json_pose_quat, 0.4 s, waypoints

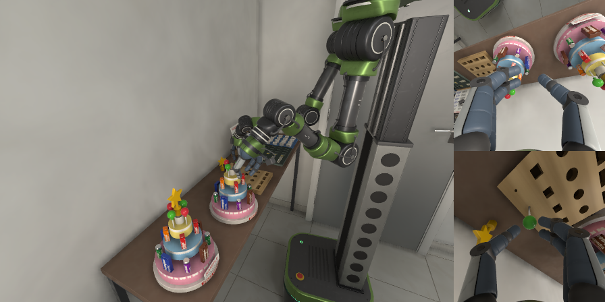R 576 -6 935, 4 12 -99, -76 65 5, 29, tips 0 -24 146, 12 23 147, -12 23 146. L 402 441 1131, 29 -19 -94, 54 84 0, 27, tips 0 23 145, 12 -22 147, -12 -21 147. Base. Camera 230 1056 1514, 32 -85 -42, -94 -34 -5
{"right": {"position": [0.576, -0.006, 0.935], "rotation": [0.042, -0.415, 0.908, 0.048], "gripper": 0.029, "thumb": [0.000, -0.024, 0.146], "index": [0.012, 0.023, 0.147], "middle": [-0.012, 0.023, 0.146]}, "left": {"position": [0.402, 0.441, 1.131], "rotation": [0.167, 0.275, 0.946, -0.050], "gripper": 0.027, "thumb": [0.000, 0.023, 0.145], "index": [0.012, -0.022, 0.147], "middle": [-0.012, -0.021, 0.147]}, "base": [0.000, 0.000, 0.000]}

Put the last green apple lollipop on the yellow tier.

{"right": {"position": [0.576, -0.006, 0.917], "rotation": [0.038, -0.415, 0.908, 0.045], "thumb": [0.000, -0.023, 0.146], "middle": [-0.012, 0.022, 0.146]}, "left": {"position": [0.402, 0.442, 1.131], "thumb": [0.000, 0.022, 0.146]}}
